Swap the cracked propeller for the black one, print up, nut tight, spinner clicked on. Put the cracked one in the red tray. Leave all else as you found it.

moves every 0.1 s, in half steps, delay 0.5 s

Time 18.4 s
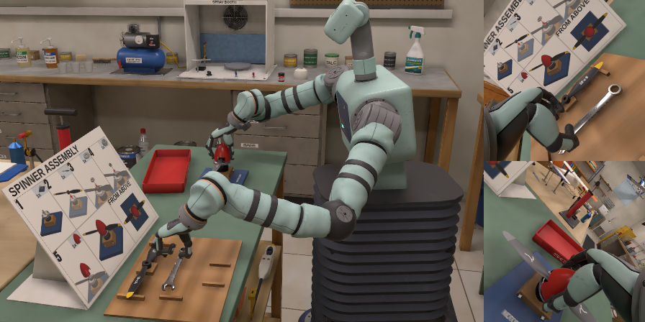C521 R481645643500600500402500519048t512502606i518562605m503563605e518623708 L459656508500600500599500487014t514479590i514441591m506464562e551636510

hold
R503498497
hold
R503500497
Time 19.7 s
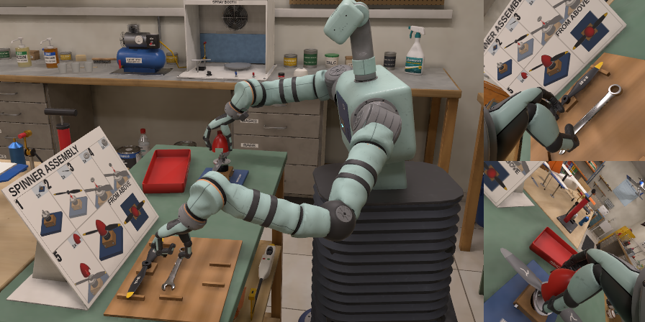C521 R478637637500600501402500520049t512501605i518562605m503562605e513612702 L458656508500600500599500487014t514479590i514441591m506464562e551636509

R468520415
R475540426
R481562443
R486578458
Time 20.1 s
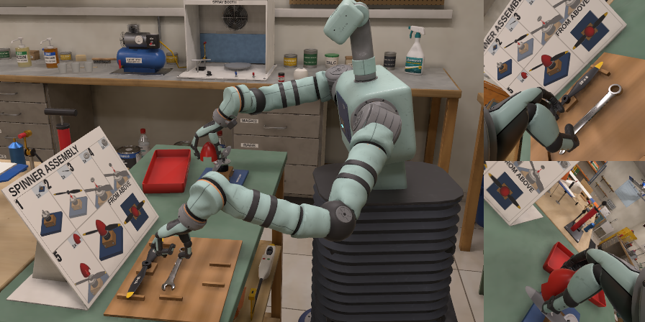C521 R469637617501600501402501520049t512500606i518562605m503562605e511612681 L458657508500600500599500487014t514479590i514441591m506464562e551636509

R492578473
R496568484
R500556492
R503542497
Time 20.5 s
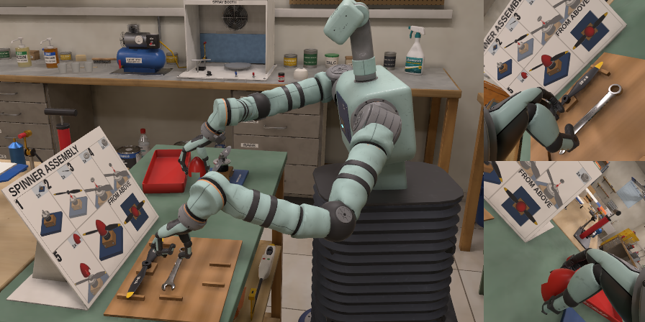C521 R463646601501600501402501520049t512500606i518562605m504563605e514613663 L458656508500600500599500487014t514479590i514441591m506464562e551636509

R503528497
R503520497
R502512500t501509501
R502506500
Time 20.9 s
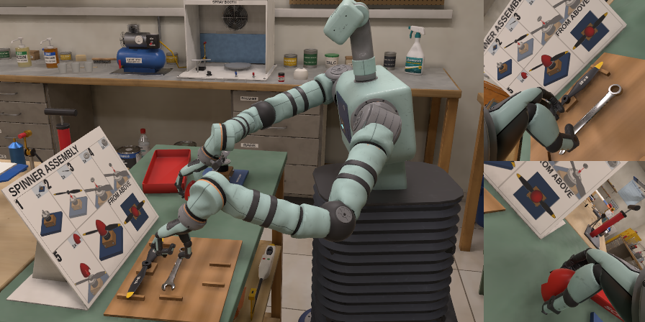C521 R461661597500600501402500520049t512500606i518562605m504563605e517618659 L458656508500600500599500487014t514479590i514441591m506464562e551636509

hold
hold
Rt501505501i499497500m500498500
Rt500501500i500500501m500500501
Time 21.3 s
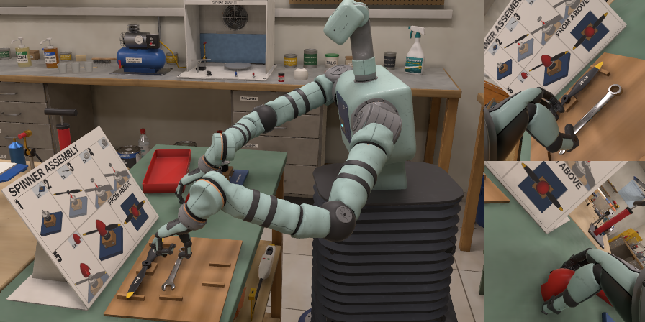C521 R461665596500600500402500519049t512500606i518562605m504563605e518620658 L458656508500600500599500487014t514479590i514441591m506464562e551636509

Rt500499500i500501500m500501500
Rt500499500i500502500m500502500
Rt500498500i500503499m500503499
Rt500498500i500504500m500504500
Rt500495499i500516500m500514500
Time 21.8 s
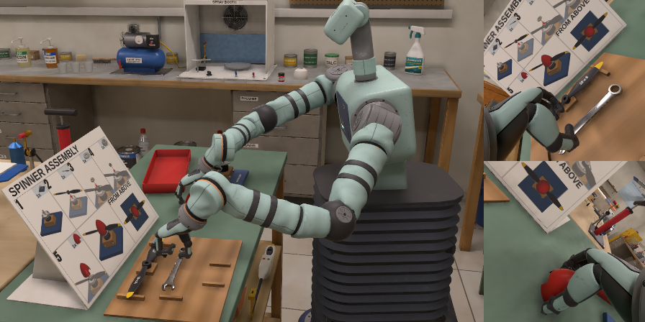C521 R461665596500600500402500519051t513499605i518562606m504563605e518620659 L458656508500600500599500487014t514479590i514441591m506464562e551636509

R504502499t500493498i500526499m500521500
Ri499528497m500523499
Ri499514497m500518498
Ri500500501m500512498
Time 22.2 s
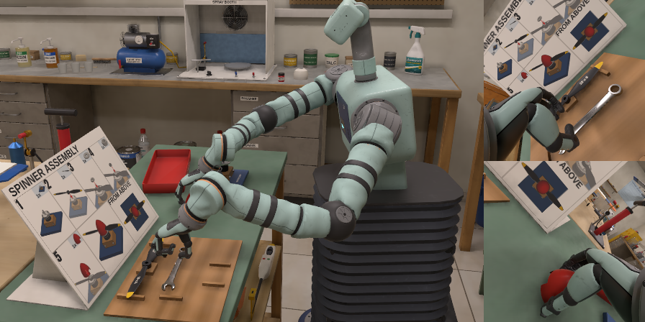C521 R461665597500600500402500519056t512496605i518563605m504565605e518620659 L458656508500600500599500487014t514479590i514441591m506464562e551636509

Ri500494502m500501500
Rm500494501
Rt501501500
Rt500502501m500495501
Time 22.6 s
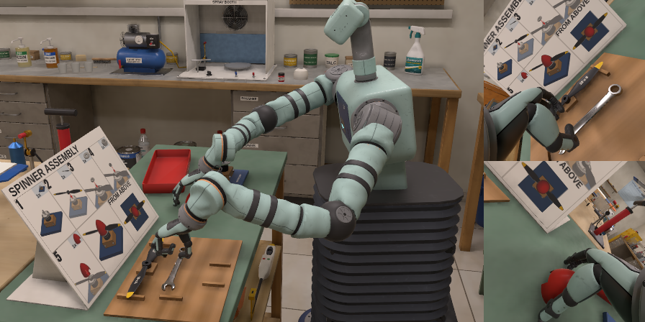C521 R461665597500600500402500520081t512490603i518592603m504589604e518620659 L458656508500600500599500487014t514479590i514441591m506464562e551636509

Rt500503501
hold
hold
R504496499m500498500
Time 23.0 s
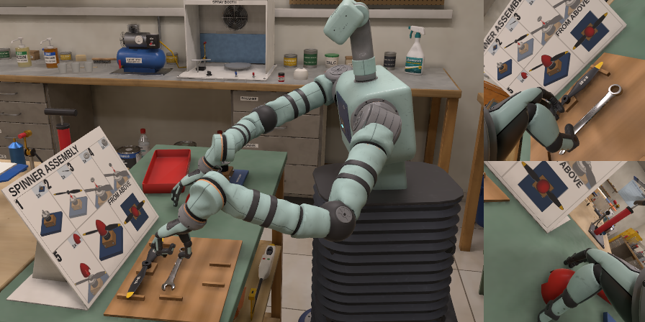C521 R461665597500600500402500519081t512490603i518586605m504588605e518620659 L458656508500600500599500487014t514479590i514441591m506464562e551636509

R504488499
R502472500
R502452500
R503440497e489468507
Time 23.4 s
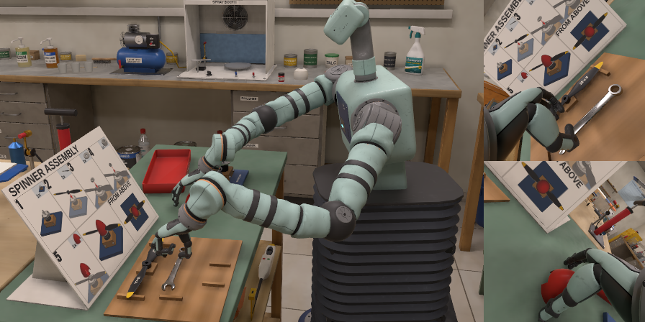C521 R461665597500600500402500519081t513492604i518586605m504587605e518620659 L458656508500600500599500487014t514479590i514441591m506464562e551636509

R504440499m500501500e489466505
R504448499
R503464497
R503482497
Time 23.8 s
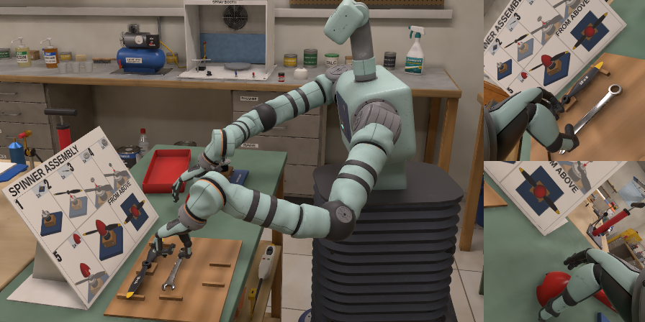C521 R461659597500600500402500519080t513493604i518586605m504585605e517618659 L458656508500600500599500487014t514479590i514441591m506464562e551636509

R504492499
hold
hold
hold
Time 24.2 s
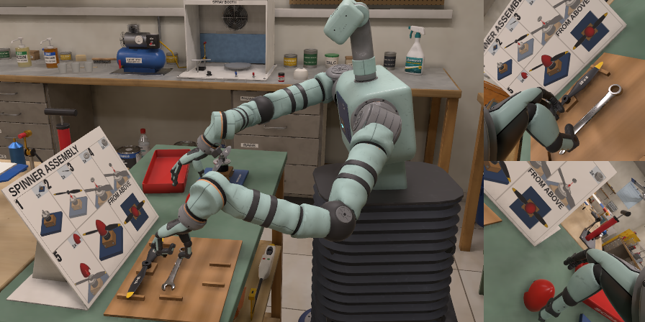C521 R461647597500600500402500519081t513493604i518586605m504586605e516612659 L458656508500600500599500487014t514479590i514441591m506464562e551636509

hold
hold
R502502500
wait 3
Rm500499500
Ri499501500m500488499
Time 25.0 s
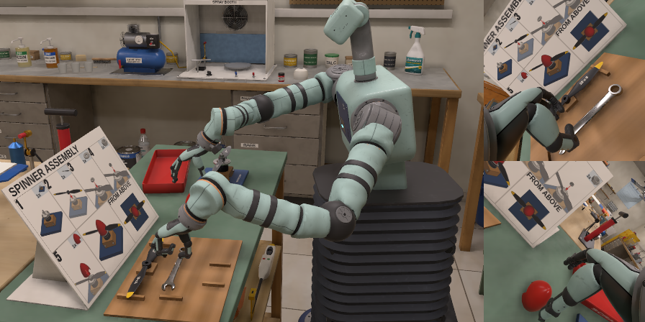C521 R461646597500600500402500519081t513493604i518586605m504586605e515612659 L458656508500600500599500487014t514479590i514441591m506464562e551636509

Rt500498499i497502499m500463486
Rt500497499i496503499m501457470
Rm502467461
hold
Ri499500500
Rm500499495
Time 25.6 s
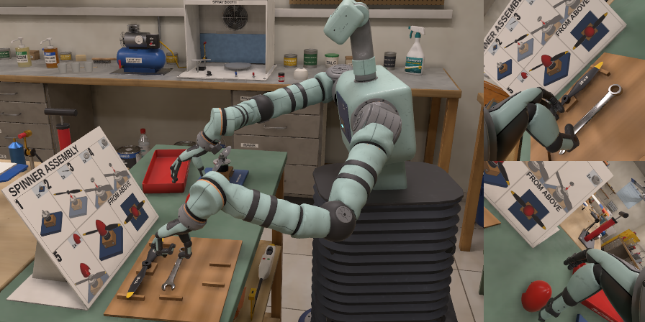C521 R461646597500600500402500519077t513493604i517587605m504578604e515612659 L458656508500600500599500487014t514479590i514441591m506464562e551636509

hold
R505500503498496500500t500508500i499495501
R507496511496488501500t501512497i500490499
R510488524494476499500t500515490i500489495
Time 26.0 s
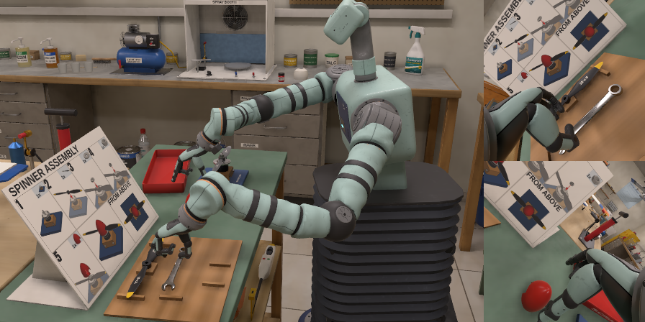C521 R461646597500600500402500519061t512490603i514589604m505537565e515612659 L458656508500600500599500487014t514479590i514441591m506464562e551636509

R515478540491462498500t500513487i500488488
R520474553487452499500t500511490i500489488
R521472557487446499500t501511495i501490492
R522474559487444497500t501510498i501490497
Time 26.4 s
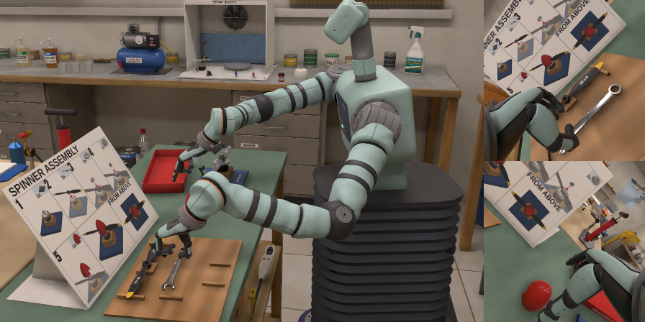C521 R461646597500600499401500517055t513494604i513586605m505537562e514613663 L458656508500600500599500487014t514479590i514441591m506464562e551636509

R522480559486444493500t500505499i501490499
R521484557488444493500i500495500
R519486557488444491500i501495500
R519490557487444489500
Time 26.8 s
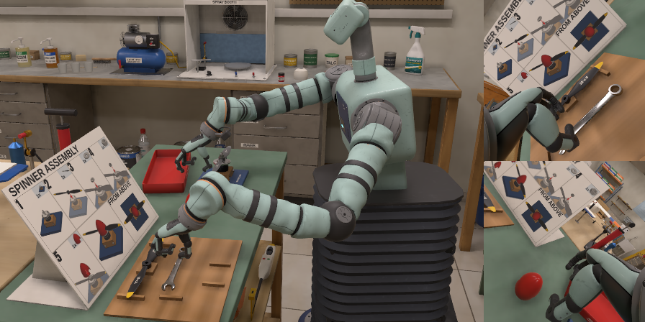C521 R464641607501600491401500486029t513511592i513569593m505537562e512617684 L458656508500600500599500487014t514479590i514441591m506464562e551636509

R519494557489444488500t500502500i500498500
R519498555491442488500t501504500
R519502555491442488500t501501500i500499500
R519506553492444485500t501502499i501496499m500500499
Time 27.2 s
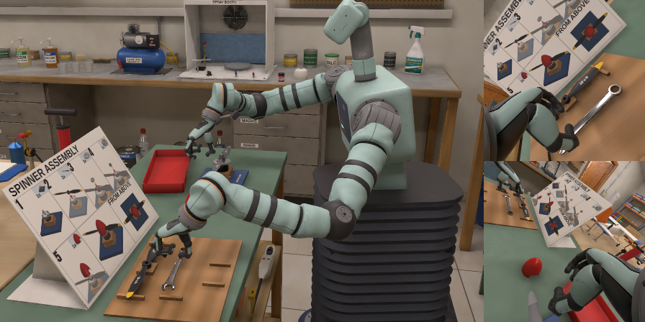C521 R469637620510598484416500446018t513518590i514559591m505537562e515621702 L458656508500600500599500487014t514479590i514441591m506464562e551636509

R518510551494448485500t500499500i500499500m500499500
R515512540497456488500t500503499i500498499
R510510526498470492500t500501501i499502501m500500501
R507506513499484494500
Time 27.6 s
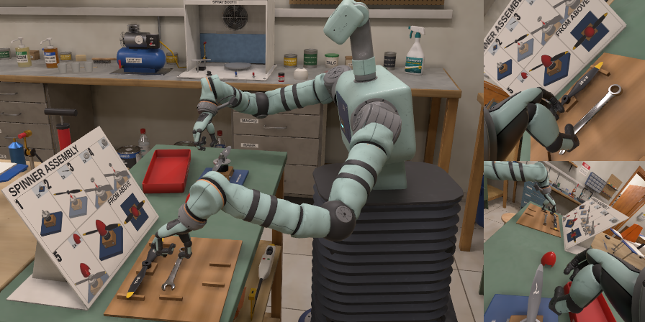C521 R473635632525595484446500416014t514520590i514557591m505537562e518622710 L458656508500600500599500487014t514479590i514441591m506464562e551636509

R505504505501494498500
R504502499502498500500i500501500
hold
hold
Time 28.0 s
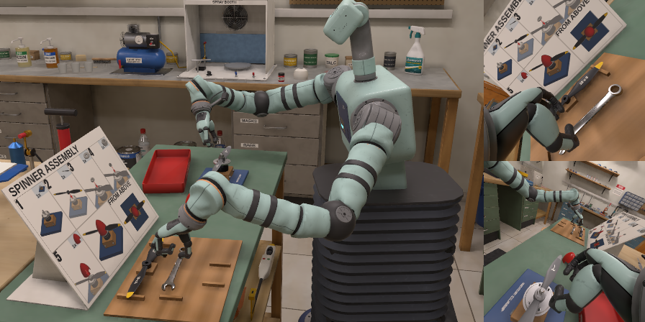C521 R477637643538592491479500402011t514521590i515555591m505536562e518621711 L458656508500600500599500487014t514479590i514441591m506464562e551636509

L502510501
L503518503
L503530503
L503538503
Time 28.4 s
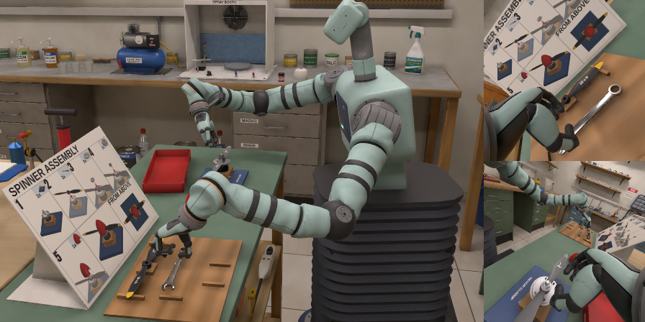C521 R477638644540591493484500401012t514522591i514557592m505537563e518620711 L458656508500600500599500487014t514479590i514441591m506464562e551636509

L503536503500502500500
L502530501
L502522500
L503516497
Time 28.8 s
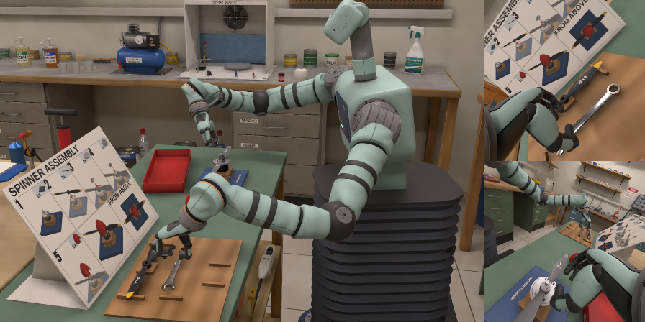C521 R477638644540591493484500401013t514522591i514557592m505537563e518620711 L458659508500600500599500487014t514479590i514441591m506464562e552637510

L503512497
L502510500
L502510500
Lt501500500i500500501
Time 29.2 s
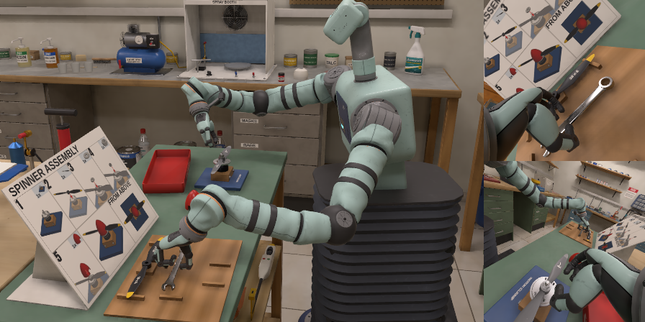C521 R477638644540591493484500401013t514522591i514557592m505537563e518620711 L458666509500600500599500486014t514479590i514441591m506464562e553640512

L503510497
Lt501500501
Li499500502
hold
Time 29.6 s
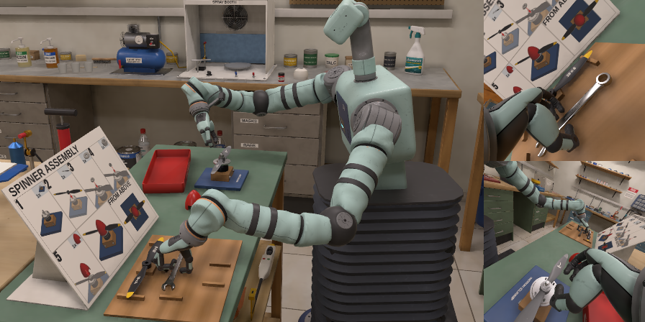C521 R477638644540591493484500401013t514522591i514557592m505537563e518620711 L458667509500600500599500486014t513479590i514442591m506464562e553641512

Lt501498500i500502501
L503504497t501495500i500504501
L503500495
L501500496i500505500
Lt500498500i501505500
L504500499i501505500
Lt500498500i501505500
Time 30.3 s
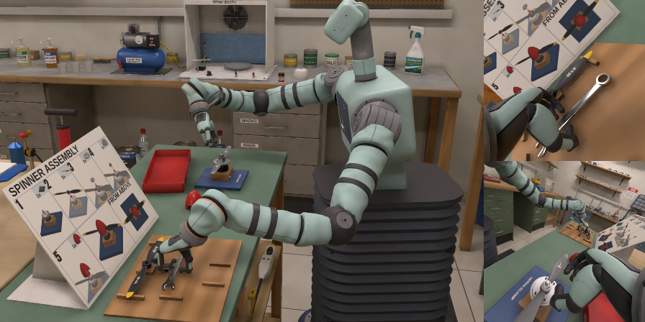C521 R477638645540591493484500401013t514522591i514557592m505537563e518620711 L458667509500600500599500486011t514478590i514443591m506464562e553640512

Lt500498500i500505500
Lt500502500i500501500
Lt500499499i500502498
Lt501497498i501503497m500500498
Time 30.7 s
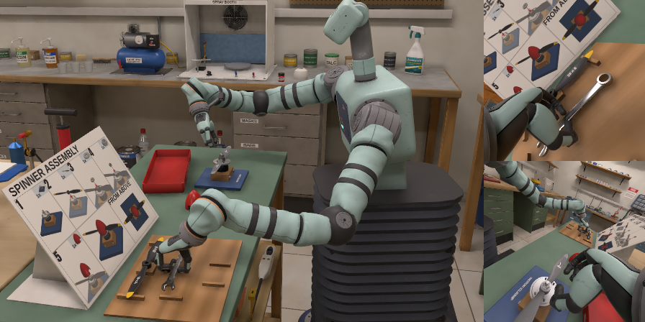C521 R477638644540591493484500401013t514522591i514557592m505537563e518620711 L458667509500600500599500486005t515474590i515449592m506464562e553640512

Lm500500497
Lt501496499i501504499
Lt500495498m500500497
Li500505498m500500497
Lt500494497i501506497
L501502498t500493498i501507497m500500497
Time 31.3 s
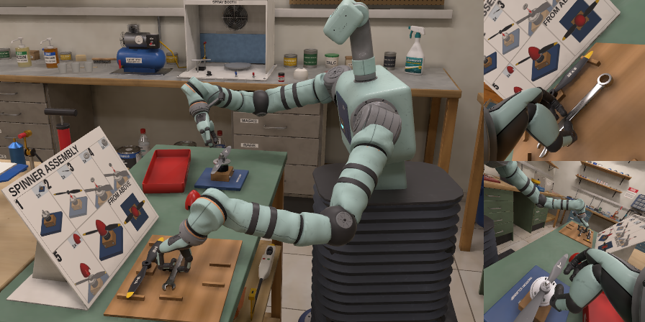C521 R477638644540591493484500401013t514522591i514557592m505537563e518620711 L458667509500600500599500486003t515474590i516451591m506464560e553640512

L501498498
L501492498
L504486499m500499498
L504478499
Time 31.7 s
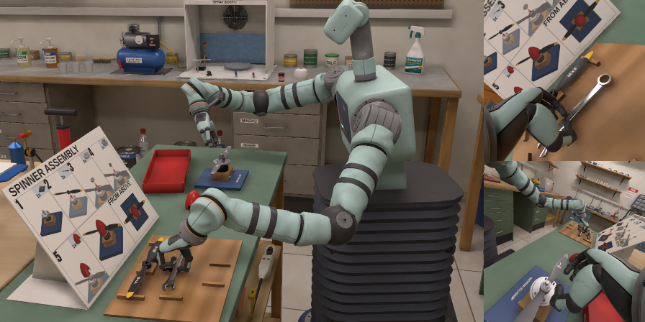C521 R477638644540591493484500401013t514522591i514557592m505537563e518620711 L458667509500600500599500486003t515474590i515452592m506464557e553640512

L501472498
L501470498
L504474499
L503482497
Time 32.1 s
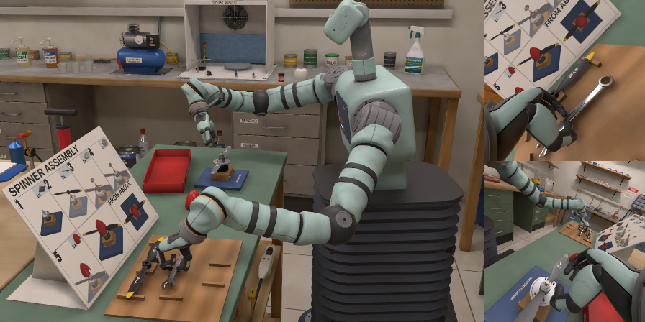C521 R477638644540591493484500401013t514522591i514557592m505537563e518620711 L458665509500600500599500486003t514474591i515452592m506463554e553639511

L501490498
hold
Lt501493496
hold
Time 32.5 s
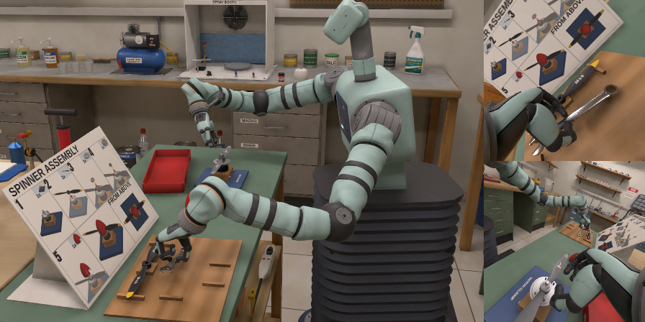C521 R477638644540591493484500401013t514522591i514557592m505537563e518620711 L458658509500600500599500486003t514474591i515452592m506463553e552636510

hold
hold
hold
L501502498
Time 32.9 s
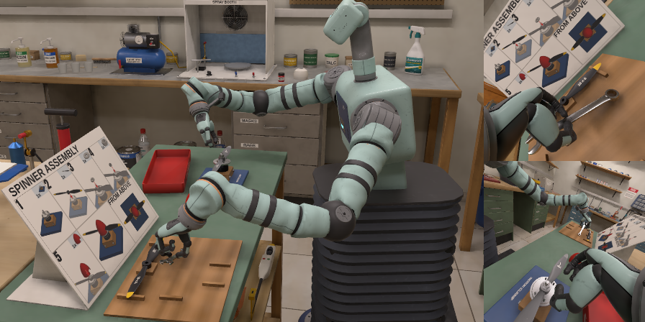C521 R477638644540591493484500401013t514522591i514557592m505537563e518620711 L458657509500600500599500486003t514474591i515453592m506463553e551636509

hold
L503502497
L503502497
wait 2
L501500498502500500500
L503500497504500499500
L503498497508500500500
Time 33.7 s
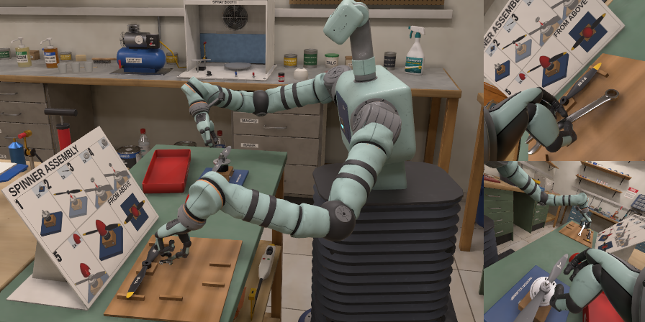C521 R477638644540591493484500401013t514522591i514557592m505537563e518620711 L458657509500600500599500486004t514474591i515452592m506463553e551636509

L501496498512500499500
L501496498514500499500
L503496497516500498500
L503496497516500498500
L503496497516500498500
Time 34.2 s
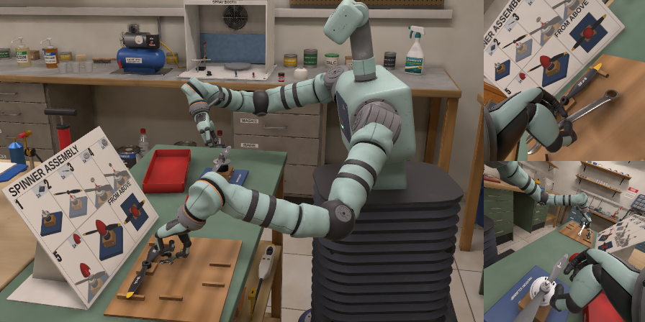C521 R477638644540591493484500401013t514522591i514557592m505537563e518620711 L458657509500600504599500486004t514474591i515452592m506463553e551635509

L503496497514500497500
L501496496512500497500
L501498496510498500500
L503500497506498501500
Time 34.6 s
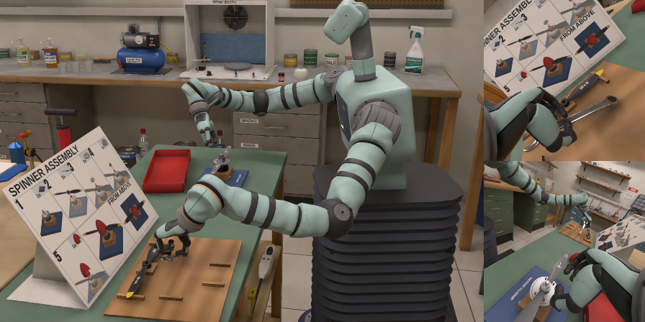C521 R477638644540591493484500401013t514522591i514557592m505537563e518620711 L458655509502599515599500486004t514474591i515452592m506463553e550634510

L504500499502500500500
hold
hold
hold
